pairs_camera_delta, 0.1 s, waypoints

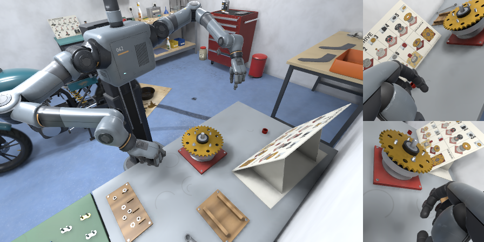R -113 162 668, 6 76 65, 100 -5 -4, 10, tips 17 28 108, 26 64 109, 6 43 75, -13 40 67. L 299 -210 952, 6 75 65, -18 -64 75, 36, tips 17 -10 124, 27 -82 125, 6 -44 75, -13 -40 67. Base. Camera 668, -6 -75 -66

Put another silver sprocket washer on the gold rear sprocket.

R: position x=-75 y=+56 z=-7 rotation rx=-1.1 ry=-13.4 rz=-11.3 grip=-1 thumb thumb_x=+0 thumb_y=+0 thumb_z=+0 index index_x=+0 index_y=+0 index_z=+0 middle middle_x=+0 middle_y=+0 middle_z=+0 ring ring_x=+0 ring_y=+0 ring_z=-1 | L: position x=+0 y=+0 z=+0 rotation rx=+0.4 ry=-0.6 rz=-0.3 grip=-1 thumb thumb_x=+0 thumb_y=+0 thumb_z=+0 index index_x=+0 index_y=+0 index_z=+0 middle middle_x=+0 middle_y=+0 middle_z=+0 ring ring_x=+0 ring_y=+0 ring_z=+0 | base forward=+0 left=+0 turn_left=+0.0
